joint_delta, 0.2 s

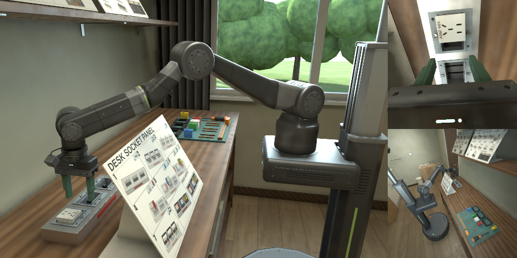R joints -35 77 31 1 71 125, 700 381 87, 0 3 -100, 100 0 0, 62. Torso joints 520. Base. Camera 216 1038 541, 20 -93 -32, -98 -21 0

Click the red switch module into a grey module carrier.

R530457596502447468500 B500500500
